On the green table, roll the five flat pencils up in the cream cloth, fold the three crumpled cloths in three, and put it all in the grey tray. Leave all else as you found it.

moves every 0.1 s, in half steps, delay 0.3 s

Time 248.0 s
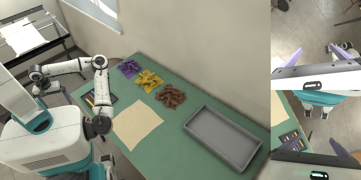C550 R376703397500600500402500481128e445648419 L274706402500600500598500519128e264643324

B505500419
R500500500 B505500419
B506499419
B506499419
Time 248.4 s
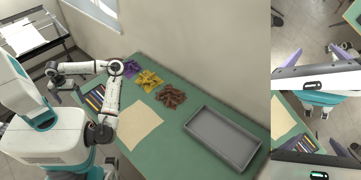C550 R395703402500600500400500505128e466648407 L297706431500600500600500495128e268643357

B506500420
B505500422
B505500425
B505500429
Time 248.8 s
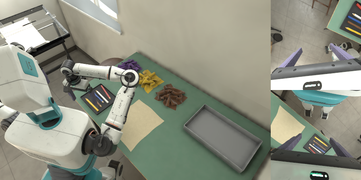C550 R415703402500600500405500530128e485648389 L327706455500600500595500470128e281643390

B505499433
L498500500 B504499437
B504500441
B504500447
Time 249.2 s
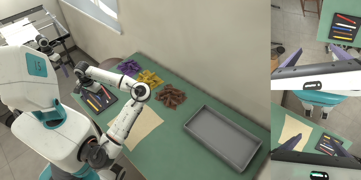C550 R432703398500600500414500551128e498648369 L358706470500600500586500449128e299642418

B503500453
B502500460
L498498498 B502500466
B502500473
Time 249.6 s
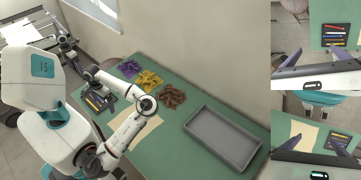C550 R444703392500600500424500565128e504648351 L384706475500600500576500435128e318643435

B502500480
B501500488
R498500502 L498500500 B500500495
hold
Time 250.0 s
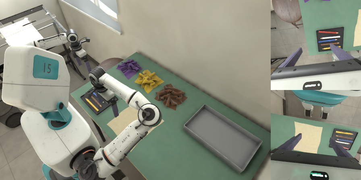C550 R450703388500600500431500572128e506648340 L397706476500600500570500428128e330643444

hold
hold
hold
R504500500500502500500 L500502498500502500500
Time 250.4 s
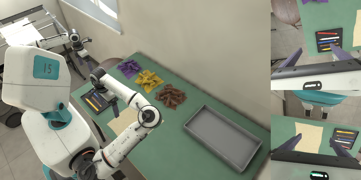C550 R451703387500600500432500573128e506648338 L400706477500600500568500427128e332643445

R508502497500504500497 L500504496500504500496
R516504496500508500500 L501506494500506500500
R521506493500510500493 L501508490500510500492
R529508492500514500500 L500512486500514500500
R533510490500516500495 L502516484500518500494
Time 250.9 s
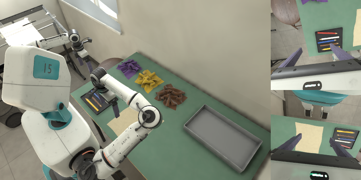C550 R452704387500600500433500574128e507648337 L400706476500600500567500426128e332643445

R539512489500520500500 L502518482500520500500
R547512488500524500494 L502520480500522500493
R551514486500524500500 L501522478500524500500
R554516483500526500493 L501524474500526500492
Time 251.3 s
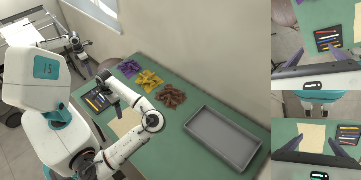C550 R457705386500600500440500580116e510650333 L401708474500600500560500420114e331645446

R558516483498530500500 L501526472500528500500
R563516484498530498492 L503526471500530500492
R567518484500532498500 L503528471498532500500
R566518482500534500493e518510448 L502530470498534500491
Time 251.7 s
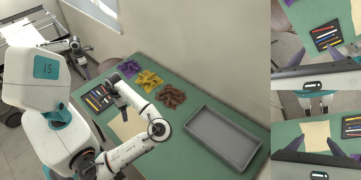C550 R469708382499600501458499591103e516653324 L401714468500600500543500410099e329648446

R568518480500534500500 L502530468500534500500
R570518482500534498492 L502530468500534500491
R572520481500534498500 L502530470500534500500
R572518481500534500492 L502530468500534500491
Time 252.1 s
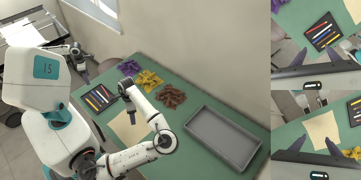C550 R483713378499600500482500598088e520656314 L402720462500600500519500402082e328651447

R570518480500536500500 L502530468500534500500
R570520480500536498493 L502530468500534500492
R570520482500534498500 L502530468498534500500
R568518482500532500493 L502530470498532500492
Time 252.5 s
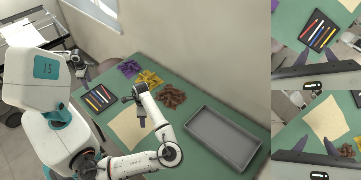C550 R499717374499600500508500600072e523660303 L402727454500600500493500400064e327653448

R565516484500532500500e501506476 L502528470500532500500
R563516484500532498494e500502480 L501528472500532500493
R561516485500530498500 L503526473500528498500
R557516485500526500495 L503524475500526498494
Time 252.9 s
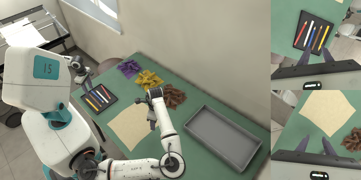C550 R515721370499600500534500594058e524663296 L403734447500600500467500406048e329654449

R553514486500524500500 L501522476500526500500
R549512486500524498496 L501522478500524500496
R541512489500522498500 L502518480500520500500
R535510490500518498500 L502514484500518500497
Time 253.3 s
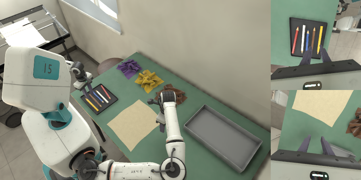C550 R528725366499600500555500584047e524665292 L403740441500600500447500416035e330654450

R531508492500514500500 L500512486498514500500
R525506493500512500497 L501510488498512500500
R516504496500508498500 L501508492500508500500
R510502499500504498500 L502506496500504500500
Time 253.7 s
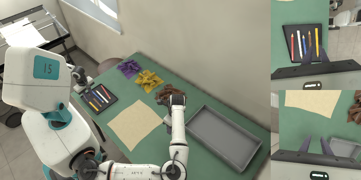C550 R538727364500600500568500573043e524666290 L403744437500600500433500426028e333653451

R504502500500502500500
hold
hold
hold
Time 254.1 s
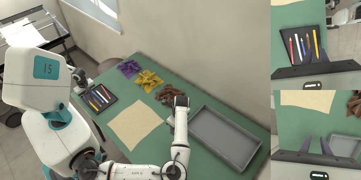C550 R542728363500600500573500569040e524667290 L403746435500600500429500430028e335652451

L500502500
L500506500
L498514500
L498518500500500500497
L500522500
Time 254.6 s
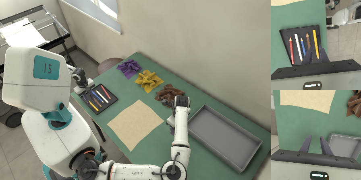C550 R542728363500600500573500568040e524667290 L404746435500600500429500430028e335653452

L502524500
L500526500
L500524500500502498500e505512505
L500522500e505512505
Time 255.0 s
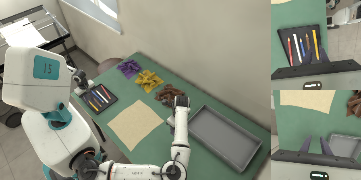C550 R542728363500600500573500569040e524667290 L403750435500600500428499430028e336653452

L502520500e509510507
L500514500e508504503
L500508500e506502501
L500504500
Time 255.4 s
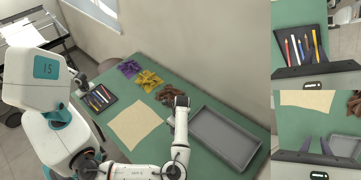C550 R542728363500600500573500569040e524667290 L403755435500600500428500431025e338655454

hold
hold
hold
hold
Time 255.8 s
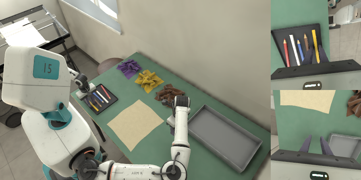C550 R542728363500600500573500569040e524667290 L403757435500600500428500431025e339655455

L500504500
hold
hold
L500504500500500500497
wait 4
L500504500500500500497
hold
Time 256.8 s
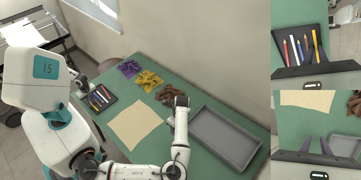C550 R542728363500600500573500569040e524667290 L403757435500600500428500431025e340655455

L498504500500500500497
hold
L500504500500500500497
hold
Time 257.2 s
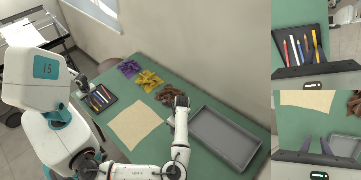C550 R542728363500600500573500569040e524667290 L404757435500600500428500431019e340655455

L500504500500500500497
hold
hold
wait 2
L500498500
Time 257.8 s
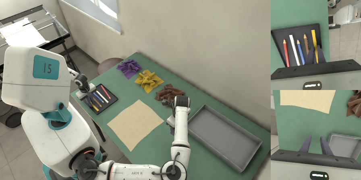C550 R542728363500600500573500569040e524667290 L403757435500600500428500431012e340655455

L500490502
L500478502
L502466500
L502458500
L502454502
L500454502
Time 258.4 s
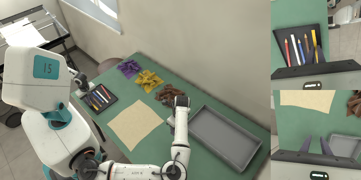C550 R542728363500600500573500569040e524667290 L403754435500600500428500431012e338655454

L500454502
L502458502
L502464500
L500474500
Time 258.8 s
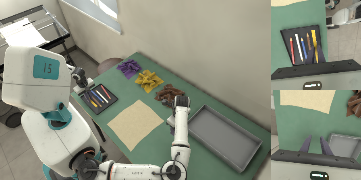C550 R542728363500600500573500569040e524667290 L404745435500600500428500431012e334653451

L500482502
hold
L500498500
hold
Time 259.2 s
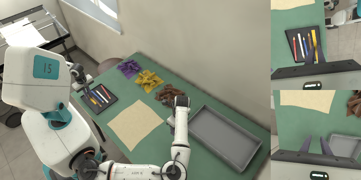C550 R542728363500600500573500569040e524667290 L404736435500600500428500431012e332651450

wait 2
Le503488496
Le505474489
Le503474490
L495500505
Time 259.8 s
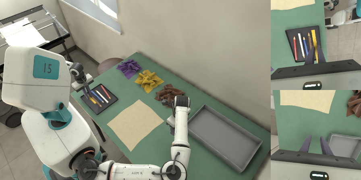C550 R542728363500600500573500569040e524667290 L404736435500600500428500431012e332651449

L489502511
L482502520
L475502527
L470502534
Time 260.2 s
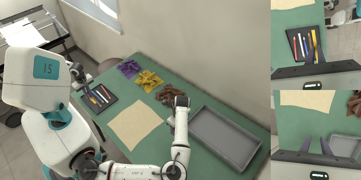C550 R542728363500600500573500569040e524667290 L404736436500600500428500431012e332647448

L468502536
L468504536
L468506534502502502500
L470506532
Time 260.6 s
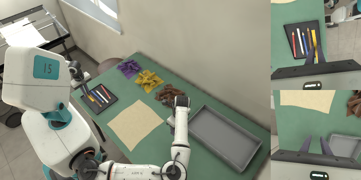C550 R542728363500600500573500569040e524667290 L398736442500600500428500431012e324656447

L475506527e494626497
L480506520500500502500e499582494
L486506514
L495508509
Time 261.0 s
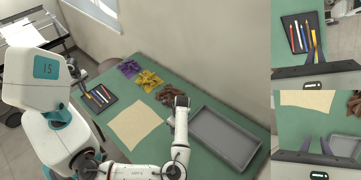C550 R542728363500600500573500569040e524667290 L392737449501600500427500431012e317678446

L503512506
L507516507
L509518509e500482504
L511518511e505494505
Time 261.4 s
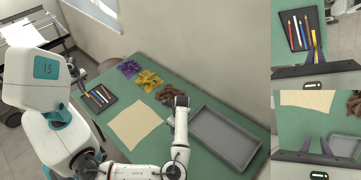C550 R542728363500600500573500569040e524667290 L389739452500600500427500431012e317690445

L514516512e507502507
L516512514
L516506512
L519504510
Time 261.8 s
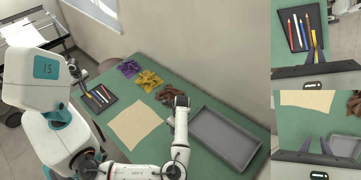C550 R542728363500600500573500569040e524667290 L391743454499600500427500431012e318686446

L523500507
L530498502
L538498499
L548500496
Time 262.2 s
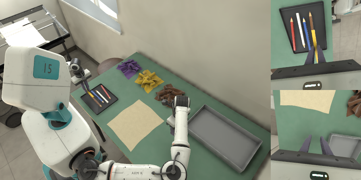C550 R542728363500600500573500569040e524667290 L395744457500600500427500431012e322694448

L553498492
L557496487e563520519
L561498485e559502521
L564498482e561500519
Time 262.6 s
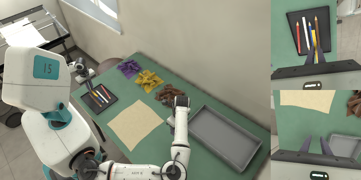C550 R542728363500600500573500569040e524667290 L403744457500600500427500431012e334704451

L566498480e562498517
L566498480e562494515
L564498478e563500509
L564498476e563500505
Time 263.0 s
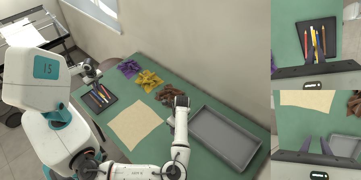C550 R542728363500600500573500569040e524667290 L417744454499600500427499431012e349707455

L563500474e563498503
L565500470e566502498
L568500466e570500496
L574498461e575498491
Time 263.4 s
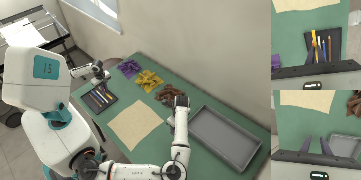C550 R542728363500600500573500569040e524667290 L429743449499600500427499431012e364706458

L579498454500502498500e581498484
L585500450e581482484
L586500447e577462487
L584500448e573446487
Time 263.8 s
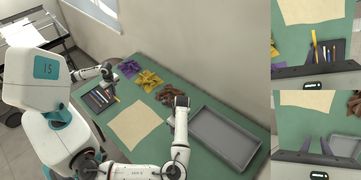C550 R542728363500600500573500569040e524667290 L446743441499600500427499431012e380706457

L580500448500502498500e571440484
L575500451e566446478
L569498454e561466471
L560498459
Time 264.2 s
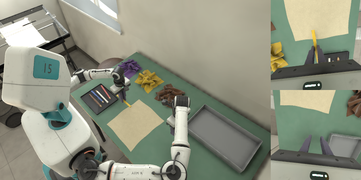C550 R542728363500600500573500569040e524667290 L463743431499600500427499432012e398699453

L550502466
L543506471
L537510473
L535514476
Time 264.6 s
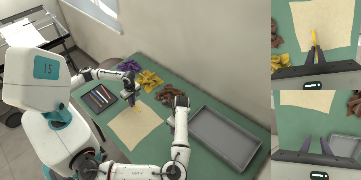C550 R542728363500600500573500569040e524667290 L479743420499600500426500433012e412691446

L533520476
L531524476
L528526481
L524524483
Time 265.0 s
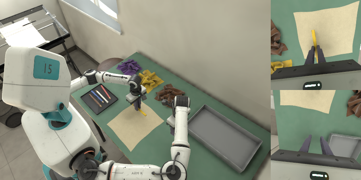C550 R542728363500600500573500569040e524667290 L489745413500600500426500433012e420691440

L520522485500502498500
L513516490
L507510495
hold
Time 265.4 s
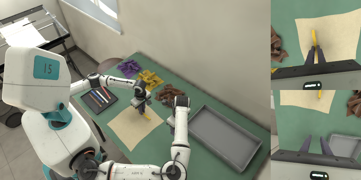C550 R542728363500600500573500569040e524667290 L495751409500600500426500433012e425692434

hold
L500502500
L500504500
L500508500
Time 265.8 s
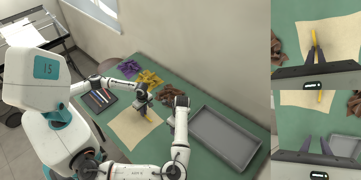C550 R542728363500600500573500569040e524667290 L497753407500600500425500433012e427693432

L500510500
L500514498
L500514498
L500514500
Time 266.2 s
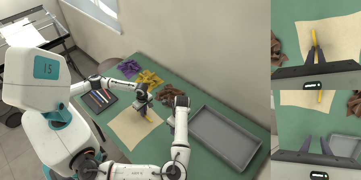C550 R542728363500600500573500569040e524667290 L497754407500600500425500433012e426694432

L502512500
L502508500
L500504500
L500504500
